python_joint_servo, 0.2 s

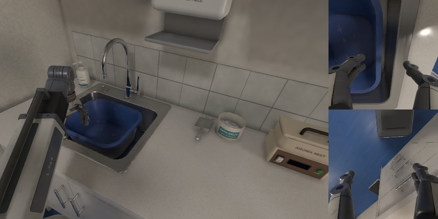R joints 0 113 5 0 -113 -90, 441 -169 960, 0 0 -100, 0 100 0, 126, tips 0 -75 146, 12 74 147, -12 74 147. L joints 76 109 69 -1 -111 -32, 156 613 952, -2 -3 -100, -71 -70 3, 86, tips 0 54 146, 12 -49 147, -12 -49 147. Torso joints 530. Camera 269 -6 1471, 35 73 -59, 92 -37 9
right.servo_j([-0.001, 1.972, 0.005, -0.001, -1.973, -1.570])
right.gripper.move(0.126)
right.move_thumb(0.000, -0.075, 0.146)
right.move_index(0.012, 0.074, 0.147)
right.move_middle(-0.012, 0.074, 0.147)
left.servo_j([1.328, 1.900, 0.069, -0.016, -1.929, -0.557])
left.gripper.move(0.086)
left.move_thumb(0.000, 0.054, 0.146)
left.move_index(0.012, -0.049, 0.147)
left.move_middle(-0.012, -0.049, 0.147)
torso.move(0.530)

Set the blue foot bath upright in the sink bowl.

left.servo_j([1.385, 2.002, 0.046, 0.069, -1.912, -0.584])
left.gripper.move(0.091)
left.move_thumb(0.000, 0.055, 0.146)
left.move_index(0.012, -0.053, 0.147)
left.move_middle(-0.012, -0.053, 0.147)
